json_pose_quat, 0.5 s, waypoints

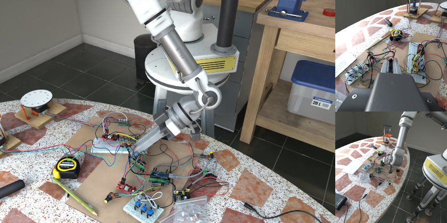R 274 433 65, 82 8 -57, -7 -97 -24, 10. Camera 313 984 625, -18 -77 -62, -97 22 1
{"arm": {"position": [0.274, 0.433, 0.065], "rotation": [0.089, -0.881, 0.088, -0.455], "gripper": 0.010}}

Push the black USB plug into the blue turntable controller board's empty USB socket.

{"arm": {"position": [0.275, 0.432, 0.064], "rotation": [0.081, -0.888, 0.091, -0.443], "gripper": 0.005}}
